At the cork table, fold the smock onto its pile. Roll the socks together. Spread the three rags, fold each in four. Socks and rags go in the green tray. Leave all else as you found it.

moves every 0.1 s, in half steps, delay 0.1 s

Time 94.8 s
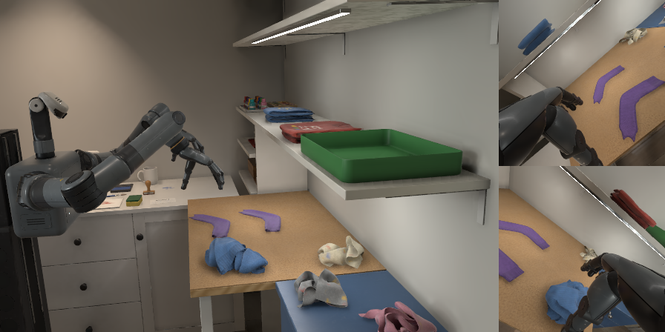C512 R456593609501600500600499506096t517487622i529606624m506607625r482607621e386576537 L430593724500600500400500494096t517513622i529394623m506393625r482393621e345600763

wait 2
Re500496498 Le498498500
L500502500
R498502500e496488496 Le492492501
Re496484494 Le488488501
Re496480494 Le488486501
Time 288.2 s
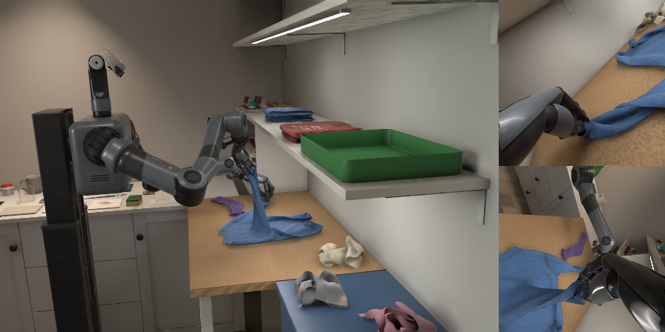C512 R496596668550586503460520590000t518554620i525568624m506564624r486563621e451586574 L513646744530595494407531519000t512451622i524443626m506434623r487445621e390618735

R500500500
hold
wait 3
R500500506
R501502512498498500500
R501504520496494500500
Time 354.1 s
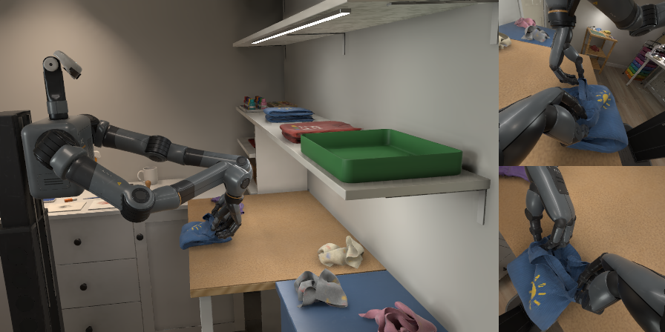C512 R464641634425566496559569541006t517540622i525561624m506562624r486560621e410597576 L459641670426567495471475592009t517459622i525436624m506431624r486432621e406578698

R502496500t500493500m500503500r499506500 Lt500510500i500498500e495512512
Rt500499500i500501500 L500500502t500502500
hold
Rr500501500
hold
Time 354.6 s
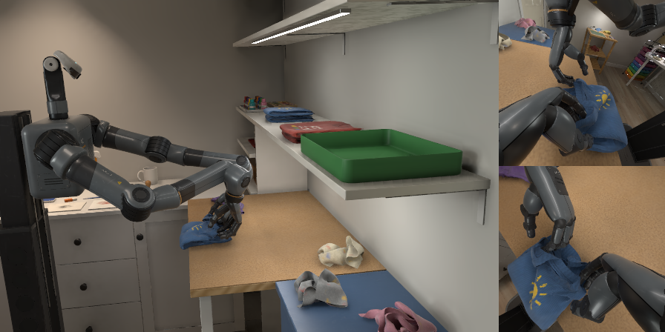C512 R464640634425567496559569541031t517523623i526570625m506571624r485570621e410597577 L459640671426567495471475592030t517477623i526430625m506430624r485430621e406579699

hold
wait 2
R506498500500500498500 L506498500500500496500
R512498501498500494500 L512498501501500490500
R516496501499500492500 L518496501501500484500
R520492501501500490500 L520494503501498480500
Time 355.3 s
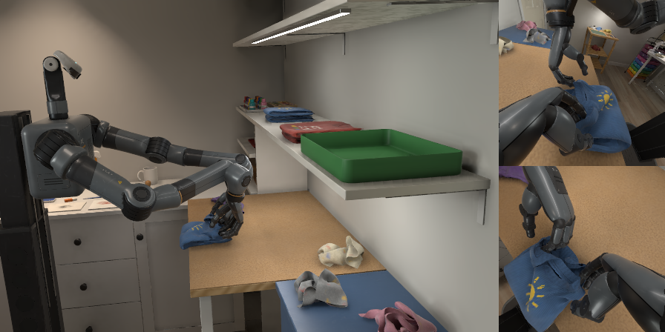C512 R466640634427569495561568541031t517523623i526570625m506571624r485570621e411596577 L461640670429571496470475592030t517477624i526430625m506430624r485430621e405580701

R526488502501500486500 L524490504504498474500
R528486500501500482500 L524488506504498470500
R524482500501500478500 L522484505502498470500
R520480497502500476500 L520480507502496470500
R514476495502498474500 L515476509504494468500
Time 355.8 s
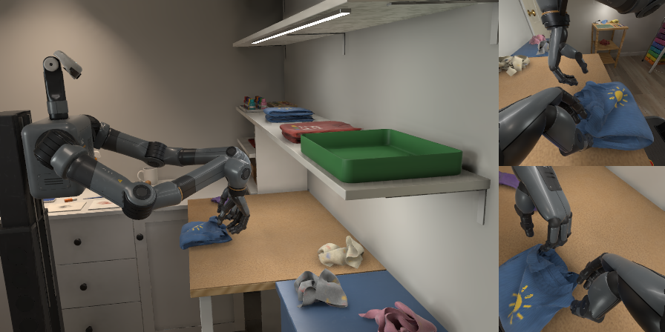C512 R473637635439579496571556542031t517523623i526570625m506571624r485570621e412595576 L468637672450586497463481591030t517477624i526430625m506430624r485430621e400586714

R509470489504496472500 L509472513504494468500
R505464484506494470500 L505468516504494472500
R505464480506494470500 L505466520504492472500
R506464476506492470500 L504466522504492474500
R504466472506490472500 L504468526504490476500
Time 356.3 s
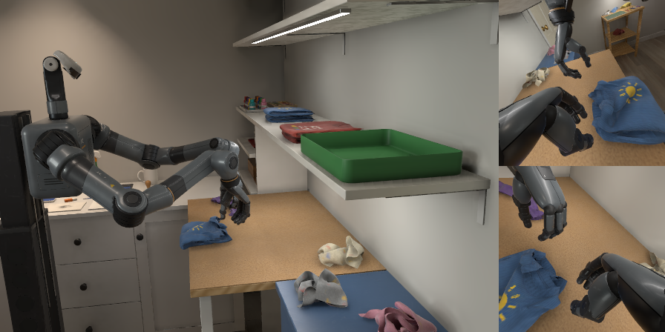C512 R477628631464593497582533547031t517523623i526570625m506571624r485570621e407597566 L471629676476597499453490588030t517477624i526430625m506430624r485430621e391591727

R502470468506488472500 L502472530503490478500
R500478464504486474500 L498478534501490480500
R493488457503482478500 L487488539501488486500
R481498453503480480500 L477496541501486490500e455508541
R473500454503480484500 L469500538501488492500
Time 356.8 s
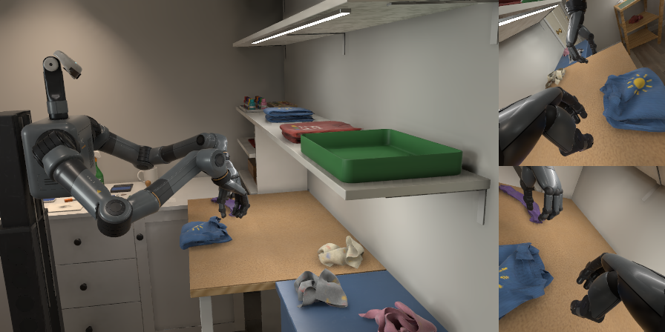C512 R477622620488599498580511560031t517523623i526570625m506571624r485570621e399599553 L471623686494600499442497582030t517477624i526430625m506430624r485430621e382594737

R467500460503482488500 L464500536502490494500
R463502461503482492500 L460500531500492496500
R460502463502482494500 L458500531500492496500
R462500463500484496500 L458500529500492498500
R462500465500484496500e461488461 L458500527500494500500
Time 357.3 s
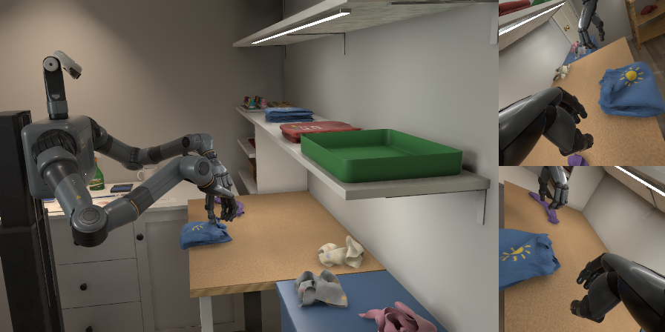C512 R468623609499600499569501573031t517523623i526570625m506571624r485570621e386600540 L460623695500600500435500576030t517477624i526430625m506430624r485430621e368596747

R466502470502486498500 L462500524500494500500
R472502474502490500500 L469500518
R479502481500492500500 L479500515502496500500
R487502487500494500500 L485500511
R494500496
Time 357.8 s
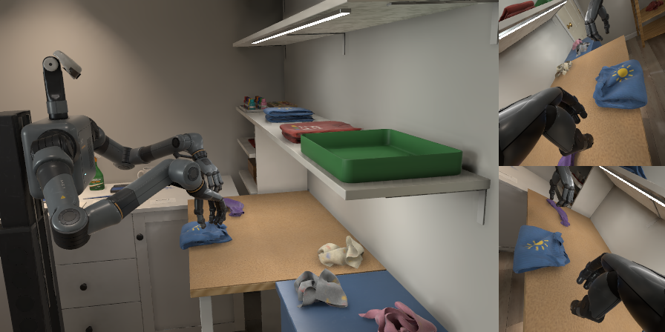C512 R460623603501600500560499580031t517523623i526570625m506571624r485570621e377598532 L452623700501600500431500573030t517477624i526430625m506430624r485430621e357597753

R498500498
hold
hold
R492502503502502498500t500497500i500503500m500503500r500504500 L498500500
R484502505506504494500t500491500i501509500m500509500r499510500
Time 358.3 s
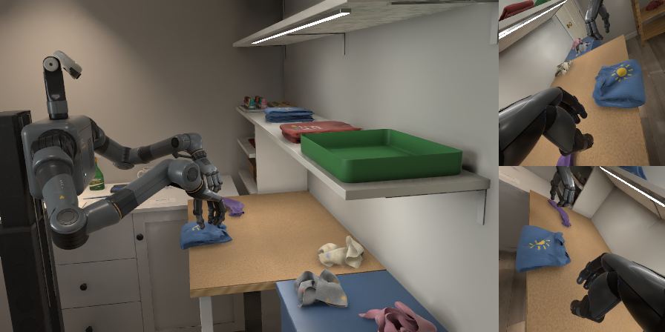C512 R459623602501600500560499580031t517523623i526570625m506571624r485570621e376598531 L451623700500600500431500573030t517477624i526430625m506430624r485430621e356597753

R475504508511508491500t500486500i501514500m500514500r499512500
R469508512515512489500t500483500i502517500m500517500r498517500
R461512515519514485500t500487500
R455514517521516481500
R453516519521516481500
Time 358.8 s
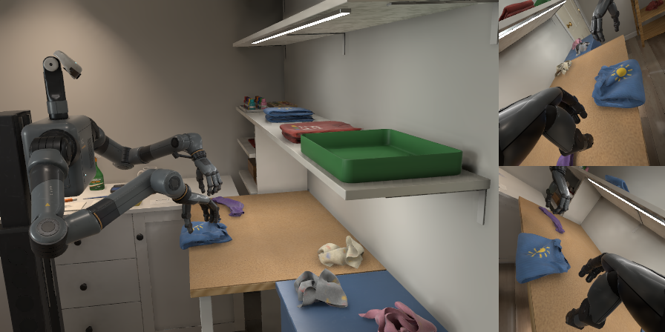C512 R451625606513598513566482573069t517504623i527590625m506590624r484590621e362603530 L451623701500600500431500573030t517477624i526430625m506430624r485430621e356597753

R453516519521514479500
R456518521522514477500
R458522523522514477500
R460524523520512477500
R460524523520512475500
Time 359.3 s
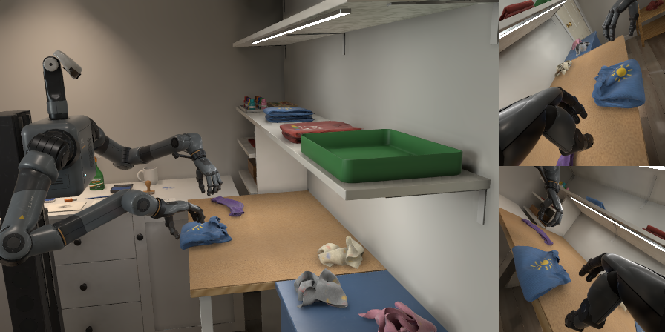C512 R440630612535589529569454557072t517503623i528591625m506591624r483591621e333612539 L451623700500600500431500573030t517477623i526430625m506430624r485430621e356597753

R460526523520510473500
R460530525518510473500
R462534525518510473500
R464534526518510473500
R466536526518510473500
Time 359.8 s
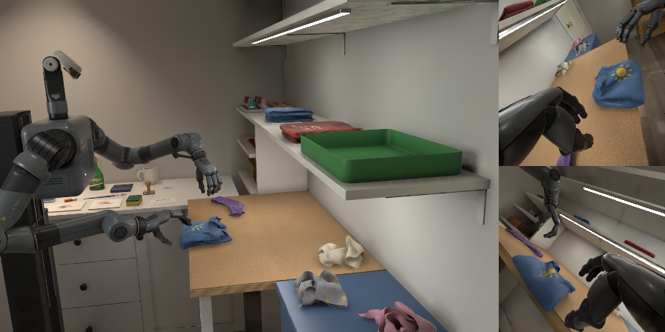C512 R430637619559571539558429540072t517503623i528591625m506591624r483591621e309612554 L451623701500600500431500573030t517477624i526430625m506430624r485430621e356597753

R470536526518508473500
R474536526518508473500
R478536525518508473500
R484534523516508473500
R495532522516508471500
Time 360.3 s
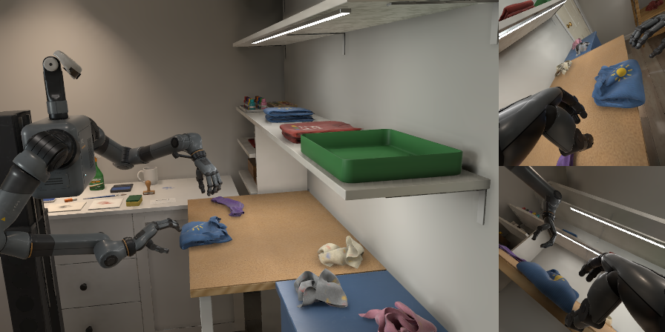C512 R423646626578546543540411523072t517503623i528591625m506591624r483591621e305612559 L451623700500600500431500573030t517477623i526430625m506430624r485430621e356597753

R511530521514508475500
R527528520511506479500
R535520520507504488500
R537514521
R529508514500500500500
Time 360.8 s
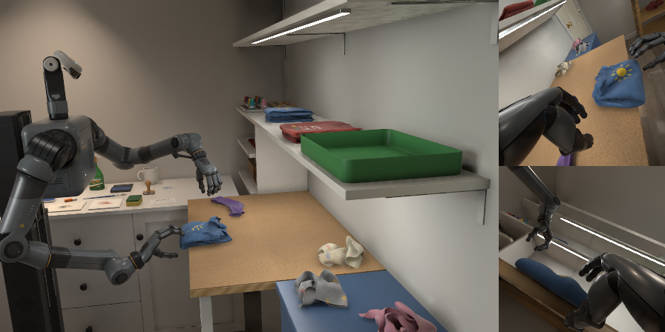C512 R428652631587526542524404511072t517503623i528591625m506591624r483591621e316621566 L451623701500600500431500573030t517477624i526430625m506430624r485430621e356597753

R521504509
R512502505
hold
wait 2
R500498500t500507500i499495500m500495500r500495500
R502498500
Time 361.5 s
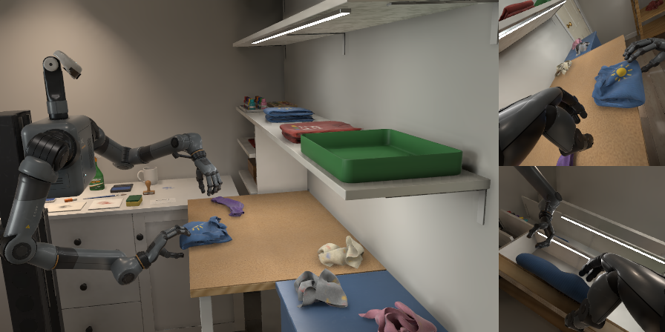C512 R432653634587526542524404511072t517503623i528591625m506591624r483591621e320624568 L451623701500600500431500573030t517477624i526430625m506430624r485430621e356597753

Rt500507500i499495500m500495500r500495500
R502498500t500506500i500495500m500495500r500495500
R504498500i500495500m500495500r500495500
Rt500504500i500495500m500495500r500495500
R502498500t500504500i500495500m500495500r500495500
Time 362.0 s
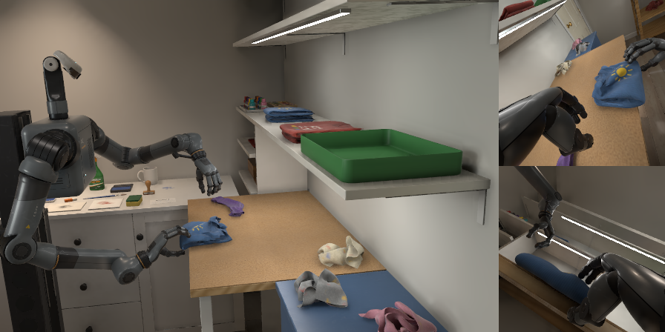C512 R433653634587526542524404511055t517512623i527583625m506583624r484583621e321624568 L451623701500600500431500573030t517477624i526430625m506430624r485430621e356597753

R502498500t500504500i500495500m500495500r500495500
R502498500i500495500m500495500r500495500
R502498500t500504500i500495500m500495500r500495500
R502498500i500495500m500495500r500495500
R502498500t500504500i500495500m500495500r500495500
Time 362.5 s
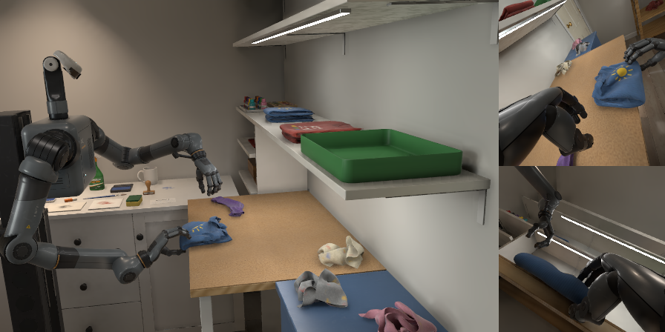C512 R434653634587526542524404511042t517517623i526575625m506575624r485576621e321624569 L451623701500600500431500573030t517477624i526430625m506430624r485430621e356597753

Rt500503500i500495500m500495500r500495500
Rt500504500i500495500m500495500r500495500
Rt500504500i500495500m500495500r500495500
Rt500504500i500495500m500495500r500495500
Rt500504500i500495500m500495500r500495500
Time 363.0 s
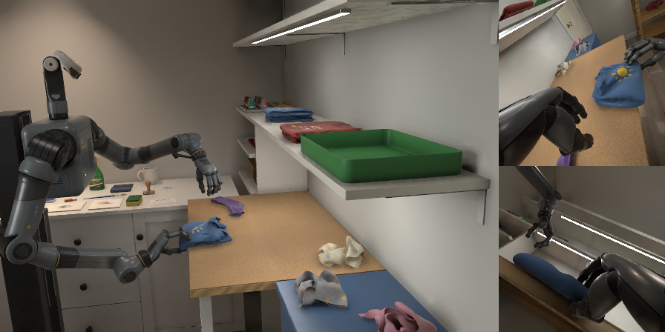C512 R434652634587526542524404511030t517522623i525568625m506568624r486568621e321624569 L451623701500600500431500573030t517477624i526430625m506430624r485430621e356597753

Rt500504500i499495500m500495500r500495500
Rt500504500i499494500m500495500r500495500
Rt500504500i499494500m500495500r500495500
Rt500505500i499494500m500495500r500495500
Rt500505500i499493499m500495500r500495500
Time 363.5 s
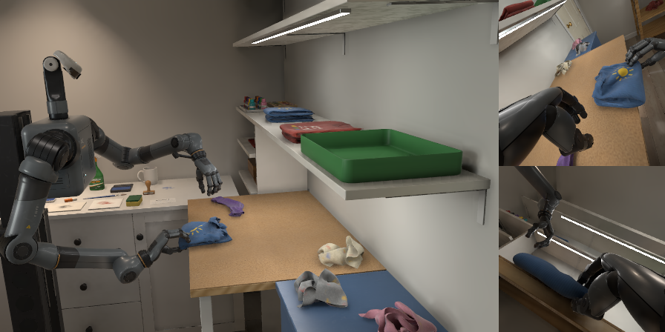C512 R434652634587526542524404511019t517527624i525562625m506561625r486561621e321624569 L451623701500600500431500573030t517477624i526430625m506430624r485430621e356597753

Rt500505500i499492499m500495500r500495500
Rt500506500i499493499m500495500r500495500
Rt500506500i499493500m500494500r500495500
Rt500507499i499492498m500494499r500494500
Rt500502499i500496499m500493499r501494500
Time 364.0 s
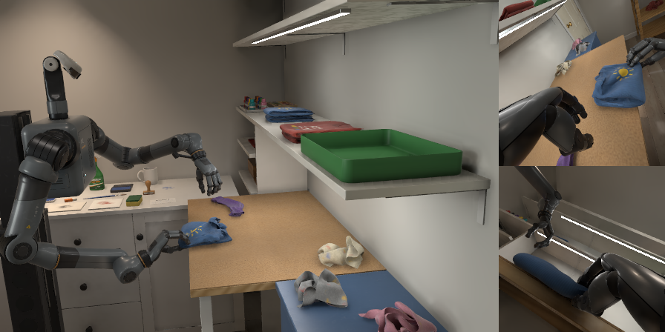C512 R434652634587526542524404511008t517531624i524556626m506555625r487554621e321624569 L451623701500600500431500573030t517477624i526430625m506430624r485430621e356597753

Rt501516495i499489496m500495497
Rt503528490i499483493m500492495
Rt504537485i498478491m500490494
Ri498478490
hold
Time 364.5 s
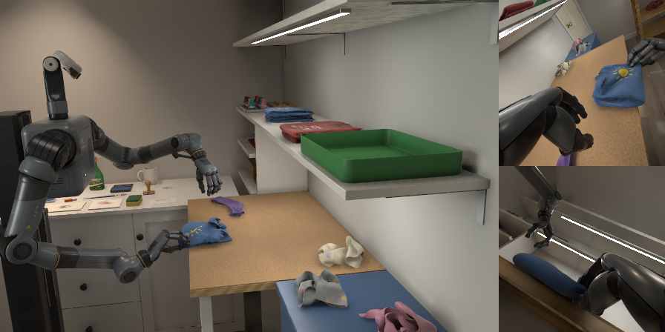C512 R434652634587526542524403511004t517533624i524555626m506553626r487548622e321624569 L451623701500600500431500573030t517477624i526430625m506430624r485430621e356597753

Ri498477490m500488494
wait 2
Rt505534485 L503502492498496500500t500498500i500501500m500501500r500501500
L503502484498490500500t500495500i500504500m500505500r500504500
L504504474500486500500i500504500
Rm500487493 L504506468502482500500t500496500i500505500m500505500r500504500
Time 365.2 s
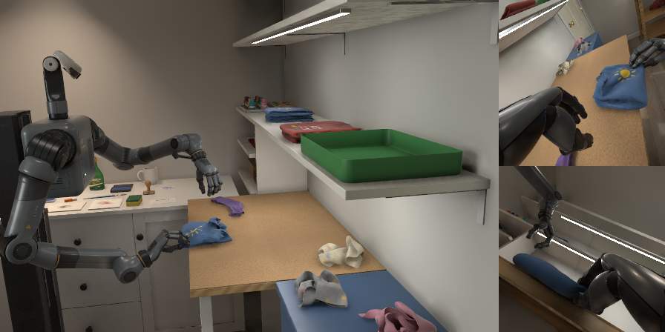C512 R434652634587526542524403511004t516534624i524554626m506553626r487548622e321624569 L451623699500600499430501571028t517476624i526431625m506431624r485430621e356597752

L507510460500476500500t500496500i500505500m500505500r500504500
L507514452500472500500t500496500i500505500m500505500r500504500
L505516450500472500500t500496500i500505500m500505500r500504500
L506516448500472500500t500496500i500505500m500505500r500504500
L505518450500472500500t499496500i500505500m500505500r500504500
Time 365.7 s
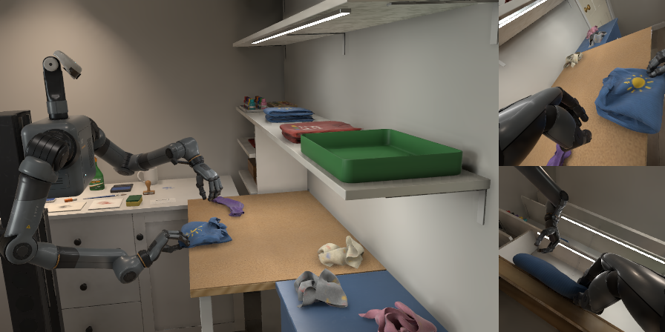C512 R434652634587526542524403511004t516534624i524554626m506553626r487548622e321624569 L453627688500600499415500552013t517469624i525439625m506440624r486437621e359603747

L505520452500474500500t499496500i500505500m500505500r500504500
L503522452502474500500t500496500i500505500m500505500r500504500
L503522452502472500500t500496500i499505500m500504500r500504500
L503524452500474498500t500495500m500503500r500504500
L503526454500476498500t500495500r500504500
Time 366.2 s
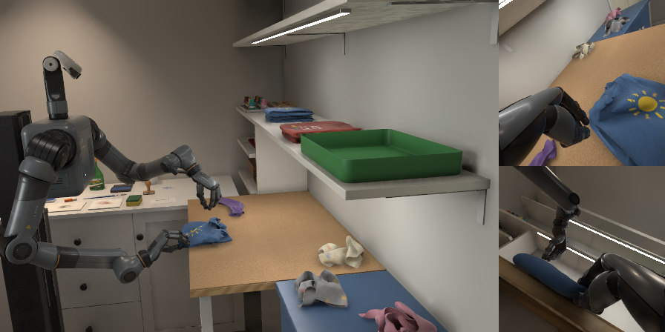C512 R434652634587526542524403511004t516534624i524554626m506553626r487548622e321624569 L454632674499600500404499528000t517463624i524446625m506447625r487443621e364610736

L501524462500480500500t500497499i500503499r500504500
L502520470500484500500t502488496i499508497m500504498
L501516478500488500500t503478490i499514494m500507496
L499512484500490500500t502484494i499511496m500506498r500505500
L501506492t504477489i499516493m500507496
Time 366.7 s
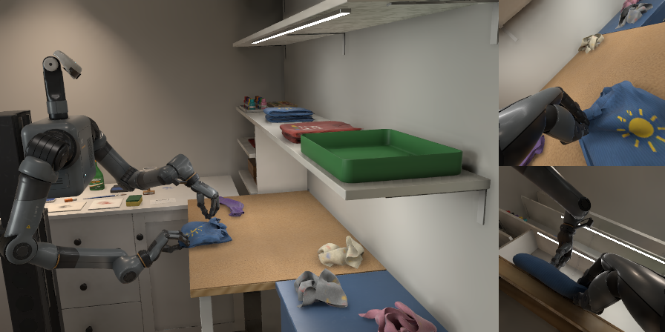C512 R434652634587526542524403511004t516534624i524554626m506553626r487548622e321624569 L455638665500600499401500510000t516458623i524449625m506450624r487448621e366615727

Lt505473487i498519492m500509496
Lt505473486
hold
Li498519491
Lm500509495
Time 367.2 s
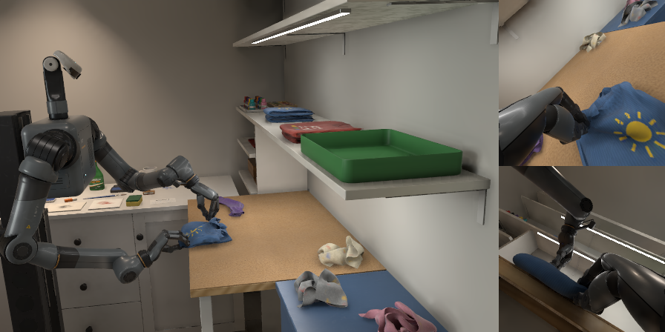C512 R434652634587526542524403511004t516534624i524554626m506553626r487548622e321624569 L455639664500600499400500508000t515456622i524450625m506451624r487453621e366615726

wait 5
L498504498
L496506494
L495510492
L497512490
L505510492
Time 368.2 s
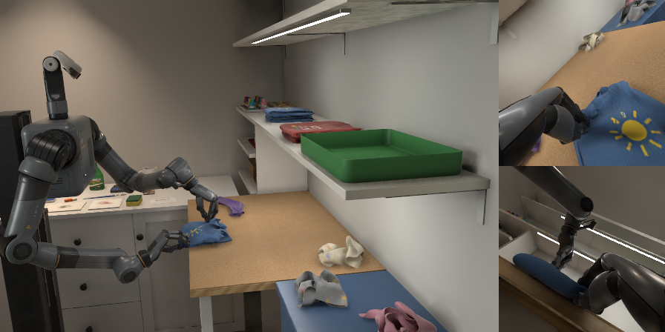C512 R434652634587526542524403511003t516534624i524554626m506553626r487548622e321624569 L454640663500600499400500508000t515456622i524450625m506451624r487453621e366616726

L512508495
L520506497
L524502500
L526500502
L528498502
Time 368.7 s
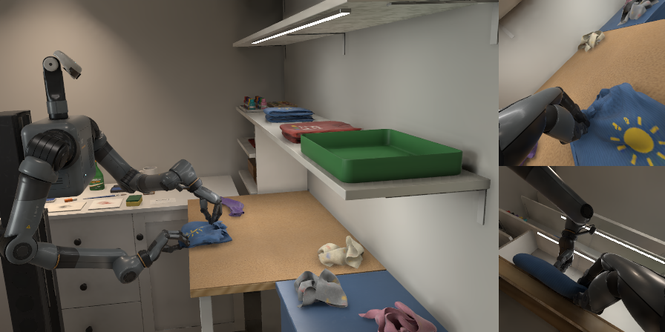C512 R434652634587526542524403511003t516534624i524554626m506553626r487548622e321624569 L458642662500600499400500508000t515456622i524450625m506451624r487453621e368615724

L528500502
L528500502
L526502504
L526502504
L528502504
